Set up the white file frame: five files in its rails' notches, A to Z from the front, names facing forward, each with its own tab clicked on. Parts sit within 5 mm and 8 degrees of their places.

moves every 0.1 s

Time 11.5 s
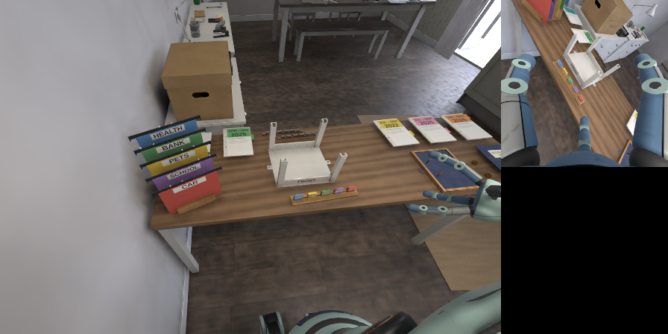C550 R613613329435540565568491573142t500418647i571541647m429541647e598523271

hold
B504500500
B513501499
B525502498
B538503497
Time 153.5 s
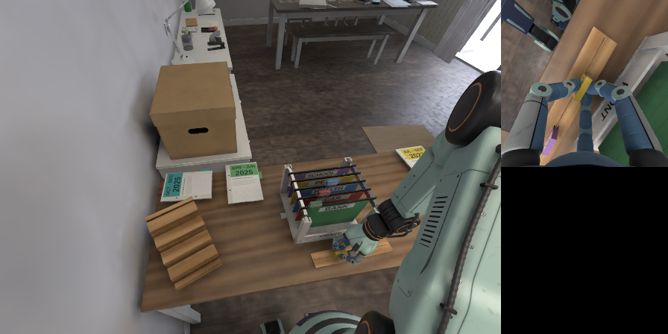C550 R578688312467594493479500598004t500486645i504506643m494506643e587542308

R500486499
R500491499
R500496499
hold
R500500500
hold
R500499500
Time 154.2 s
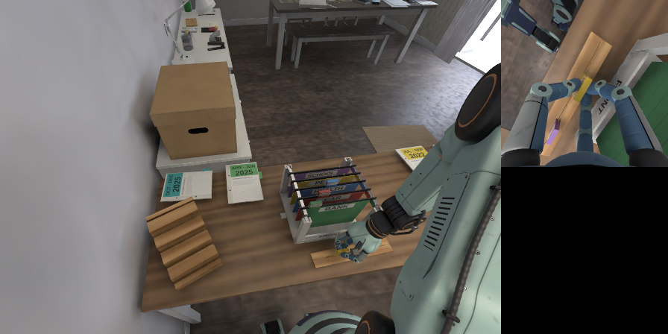C550 R578683312467594493479500598004t500487645i504507643m494506643e585539305

R500494500
R500487499
R500475499
R501464501
R501456506
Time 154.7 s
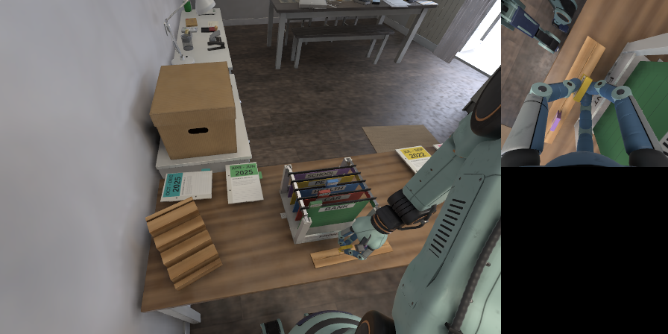C550 R578672312467594493479500598004t500487645i504507643m494506643e581530298

R501454512
R501455520
R501458527499501500500
R501462534
R501467539
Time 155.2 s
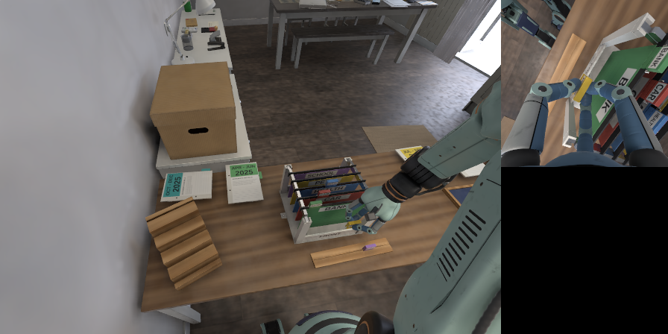C550 R579649324467594493480501598004t500487645i504507643m494506643e571519286

R501472543500500501500
R500476546
R500481547
R500483549
R501488550
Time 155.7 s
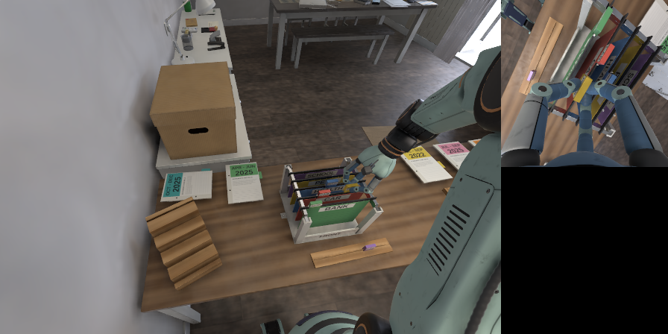C550 R579636349467594492479501598004t500487645i504507643m494506643e570522292

R501494548501501500500
R500506542
R500517533
R500519519
R500515507
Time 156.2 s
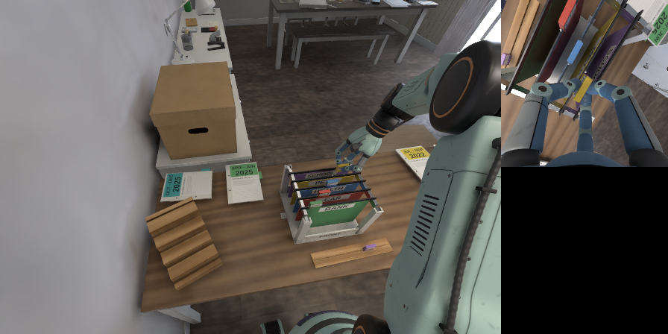C550 R579640368466594492480501598004t500487645i504507643m494506643e573533305

R500508501
hold
hold
R501505499500500501500
R501509498
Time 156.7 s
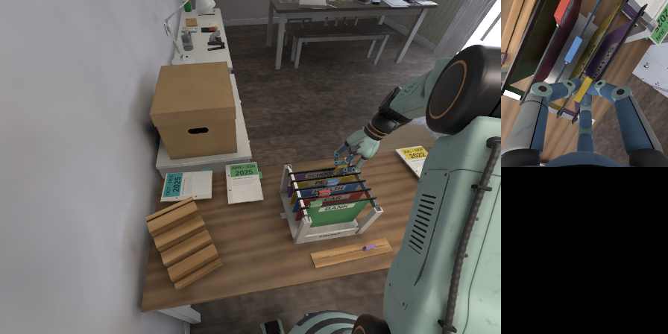C550 R579643369466594493480500598004t500487645i504507643m494506643e573535306

R500511499
R499512500
R500512500
R500511500
R500511500
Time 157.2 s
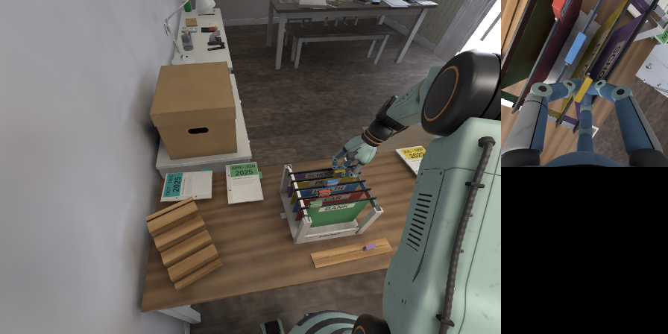C550 R579648369466594493480500598004t500487645i504507643m494506643e574537308

R500512500
R500511500m524483478
hold
R500506500500500500500
R500501500
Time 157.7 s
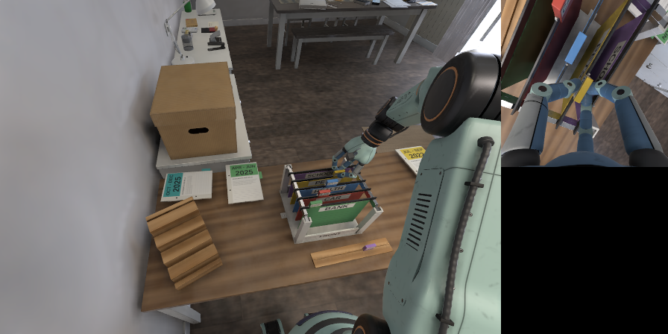C550 R579649369465594493481500598004t500487645i504507643m494507642e574537309

R500497500
R500493500
hold
R500497500
hold
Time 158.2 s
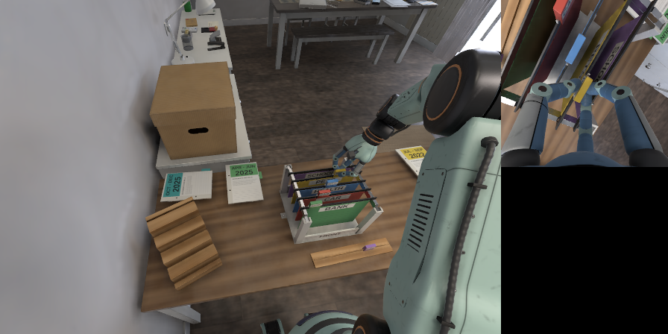C550 R579647368466594493480500598004t500487645i504507643m494507643e574536307

hold
R500503500
R500506500t500520488i480485483m520486484
R500505500t500507497i493494496m507495496
Rt500499500i501500500m499500500
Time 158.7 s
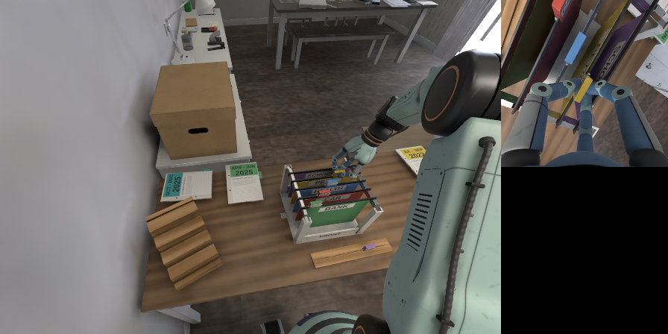C550 R579648368466594493480500598005t500486645i505507644m493507643e574537308

Rt500497500i502502500m497502500
Rt500496500i503502500m497502500
hold
Ri502501500
Rt500501499i504502500m498501500
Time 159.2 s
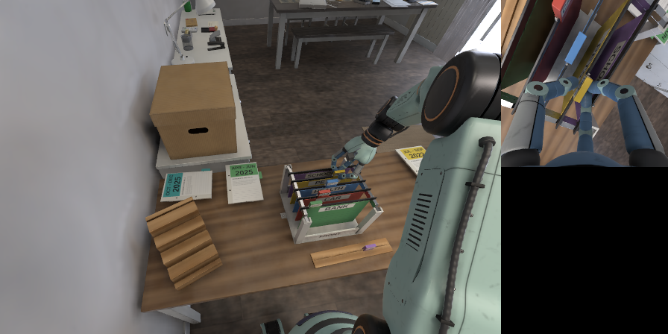C550 R579649368466594493480500598013t500481645i508509644m490509643e574537308

Ri504501500
Rt500499500i506501501m496501501
R500499500t500498501i505500502m495501502
R500494501t500497501i505500502m495501502
R500488501t500498501i504500502m496501502
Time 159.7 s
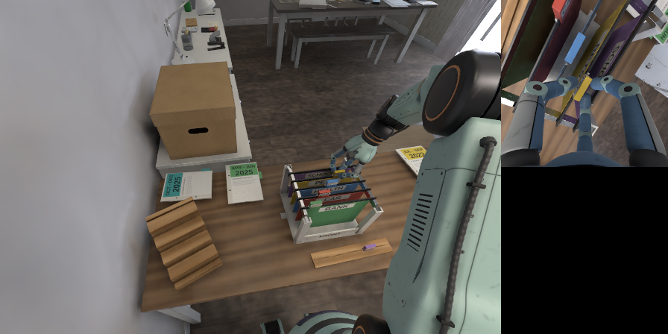C550 R579647369466594493480500598022t500480646i515510645m485510645e574537308

R503479495t500498501i504501501m497500501
R507474486t500496501i505502501m495502501
R515478472
R520486461
R523492456
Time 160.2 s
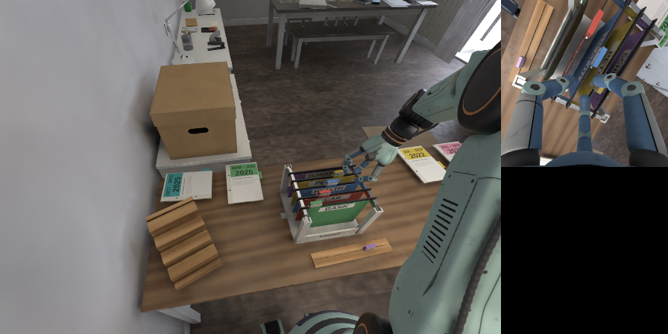C550 R586637355465594494481499598032t500476647i520512647m479512646e574528298

R524496455499499500500i501500500
R524500456
R524504456
R523511457499499499500
R522519461
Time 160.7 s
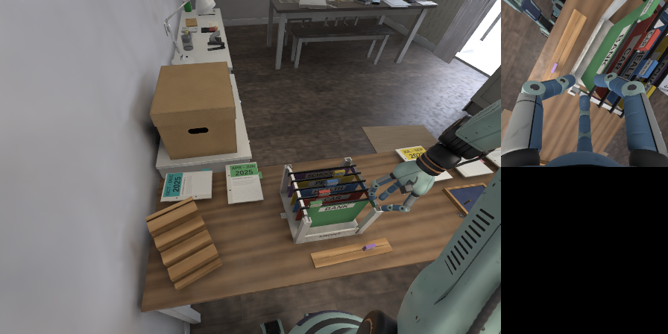C550 R599639332466594493479499598032t500476647i521512647m479513646e578521287

R519529467
R516538473500499500500
R512544480
R509547486499499499500
R506549492
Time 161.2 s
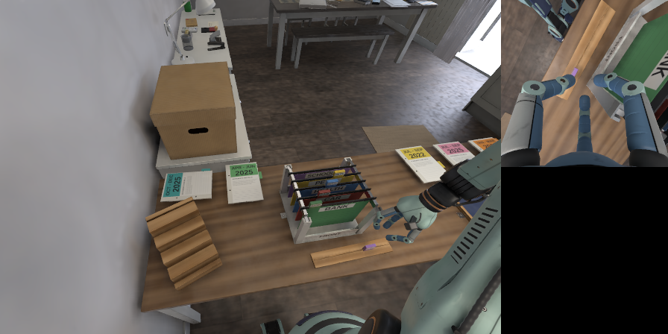C550 R606662319466594492478500598032t500476647i521512647m479513646e590529291

R504548496
R502546499
R501540501
R500530501
R500518501
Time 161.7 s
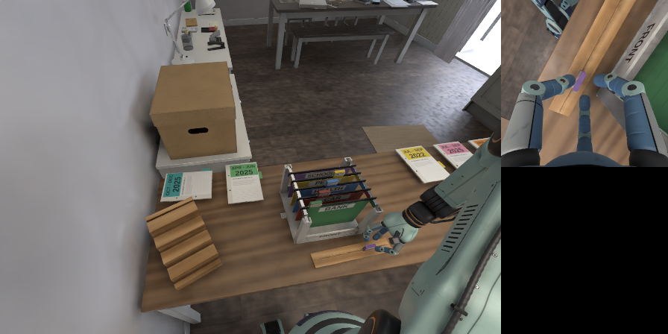C550 R607683319466594492478501598032t500476647i521512647m479513646e599544301

hold
R500502500
hold
hold
hold
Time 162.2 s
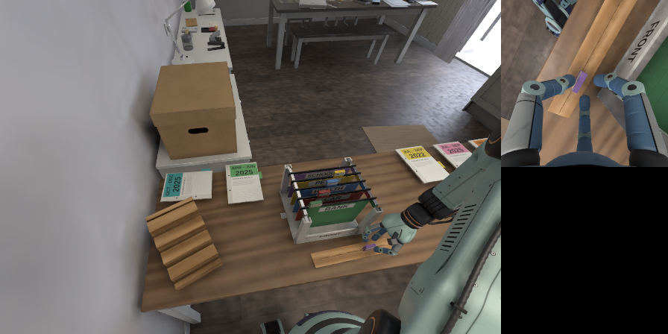C550 R607684319467594492478500598032t500476647i521512647m479513646e600545302

hold
hold
R500503500
R500507500
R500511500
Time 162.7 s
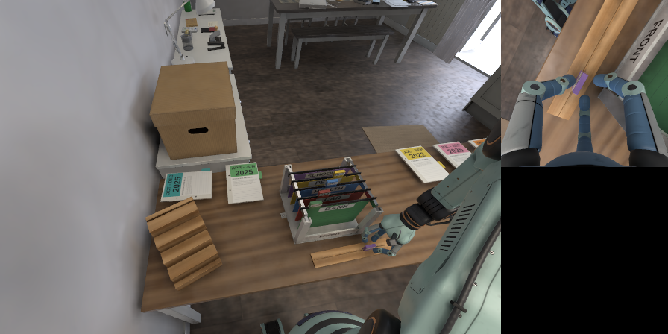C550 R607686319466594492478500598032t500476647i521512647m479513646e601546302

R500513500
R500512499501501500500
R500509500
hold
R500501500
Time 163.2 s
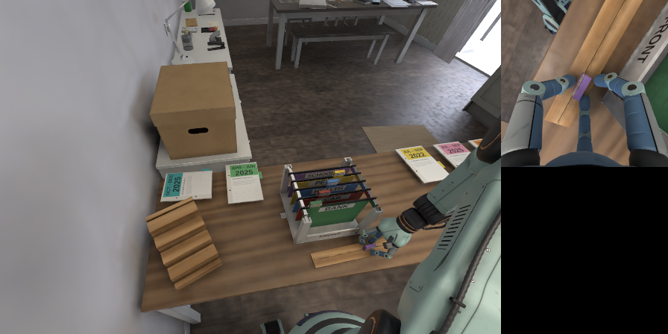C550 R607691319466594493479500598032t500476647i521512647m479513646e603550304

Rt500506500i495497500m505497500
Ri496498500m504497500
Rt500508497i489494496m510494496
Rt500504500i496498500m503498500
Rt500504501i497498501m503498501
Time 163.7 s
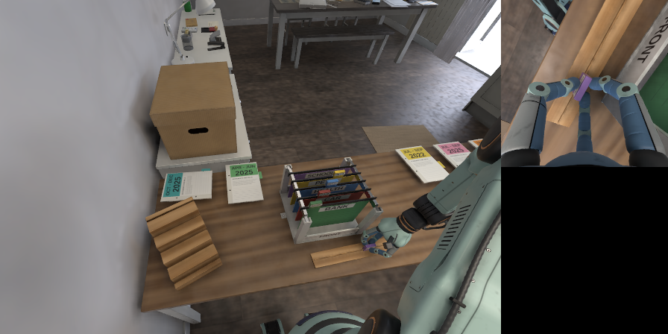C550 R607691319466594493479500598016t500484646i514508646m486508645e603550304

Rt500497501i499499501
Ri497498500m503498500
Rt500511495i488493493m511493493
Rt500522489i477487484m522487484
Rt500528484i472483476m527484477
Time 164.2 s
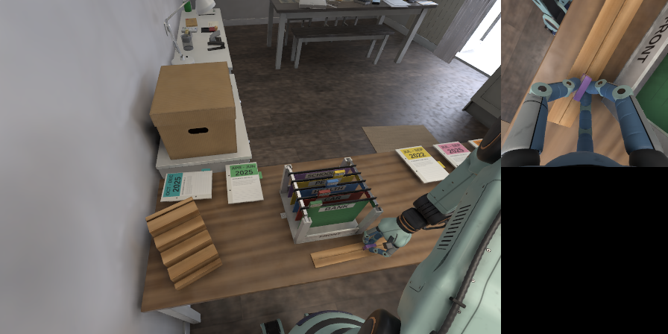C550 R607691319466594493479500598005t500486646i505506643m494506643e603550304

Rt500527483i477483479
R500497500t500527483i476483477m524483478
R500493499i476482477m524483478
R500487499
R500484499
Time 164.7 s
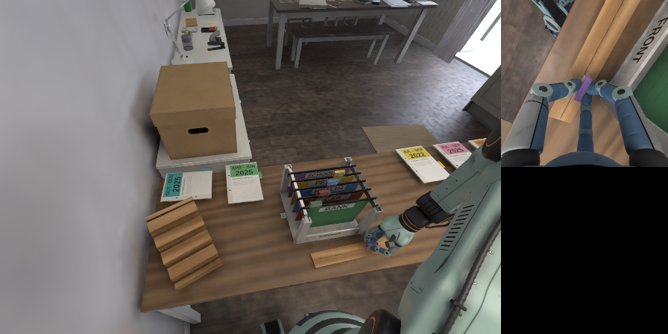C550 R607687319467594493479499598004t500487645i505507643m494507643e601548303

R500486499
R500491499
hold
R500499500
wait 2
R500494499
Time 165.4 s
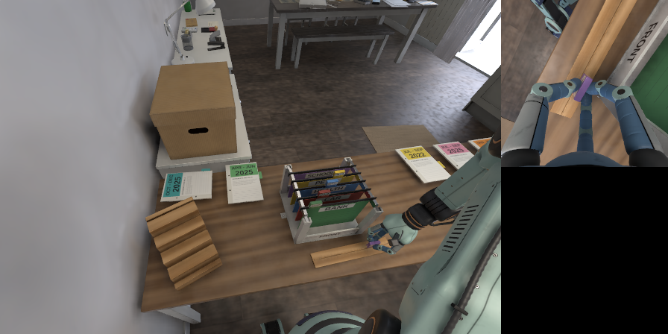C550 R607683318466594493479500598004t500487645i505507643m494507643e600544301

R500487499
R500475499
R500465500499500500500
R498457502
R497454506
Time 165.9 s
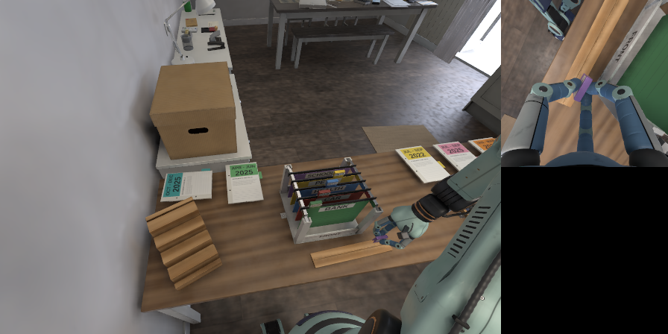C550 R607668318467594493479500598004t500487645i505507643m494507643e594534295

R495453512500501500500
R494455518
R492459525499500500500
R490464531
R489471537
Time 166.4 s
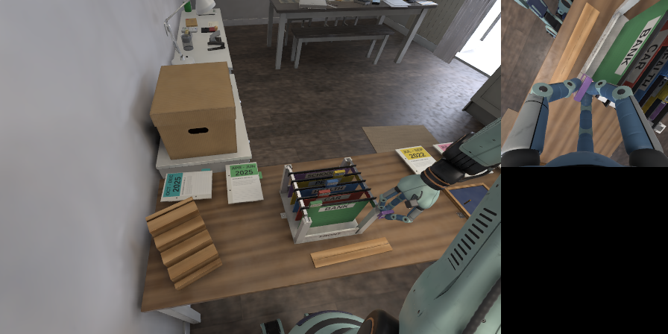C550 R603644330467594492480501598004t500487645i505507643m494507643e582524289

R488477541500501500500
R487483545
R486488547
R486493547
R486495548
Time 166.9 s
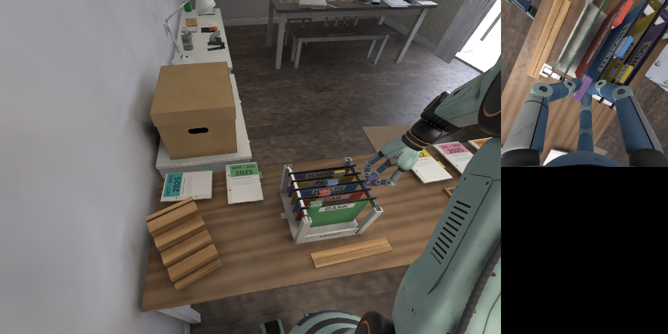C550 R595636354468594492480502598004t500487645i505507643m494507643e578528297

R486498547500501500500
R486502546
R488510541
R490516533
R494517520
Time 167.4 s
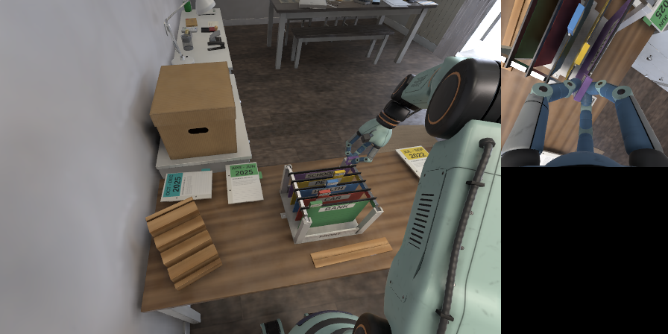C550 R588639377468594491481502598004t500487645i505507643m494507643e578541310

R498513508
R500507501
hold
hold
R500500500
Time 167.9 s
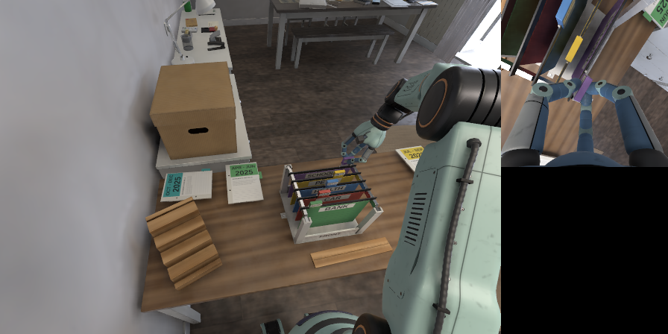C550 R588642379468594492481502598004t500487645i505507643m494507643e578543312

R500501500
R500504500501500501500
R500508499
R500511499
R500511500
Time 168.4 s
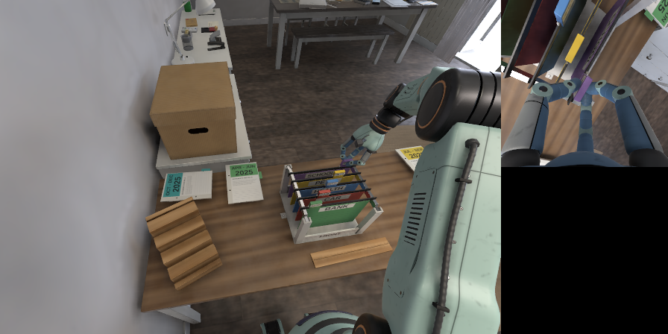C550 R588646379467594493481501598004t500487645i505507643m494507643e579544313

R500511500
R500511500
R500511501
R500512501
hold
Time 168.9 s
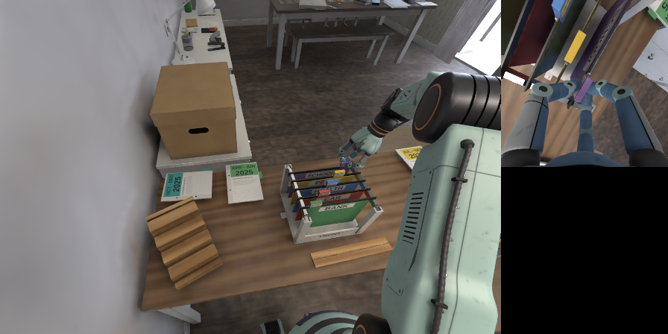C550 R588649380467594493481500598004t500487645i505507643m495507642e579546315

hold
R500506500
R500501500
R500497501
R500493501
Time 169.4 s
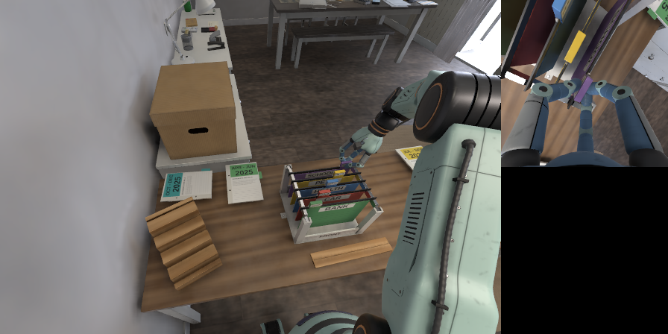C550 R588648379467594493481501598004t500487645i504507643m494507643e579546314

R500493500
hold
hold
hold
R500503500
R500507500t500520488i481485484m519486484
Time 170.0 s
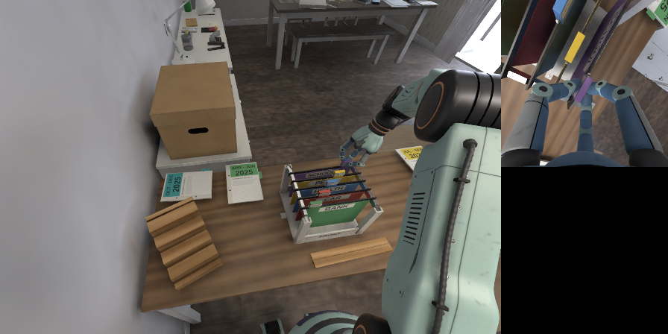C550 R588648379467594493481501598004t500487645i504507643m494507643e579545313

Rt500507497i493495496m507495496
Rt500499500i501500500m499500500
Rt500497500i502502500m498502500
R500501500t500496500i504502500m496502500
hold
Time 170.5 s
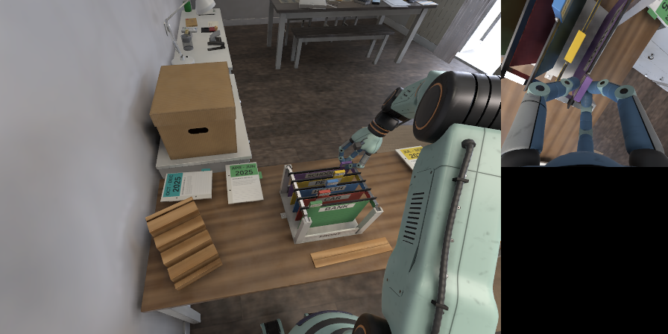C550 R588649379467594493481501598012t500483646i508509643m491509643e579546314

Rt500498500i502501500m498501500
Ri505501501m496501501
R500499500t500499500i505501501
R500493501t500498501i506501502m495501502
R500486501i505501502m495501502
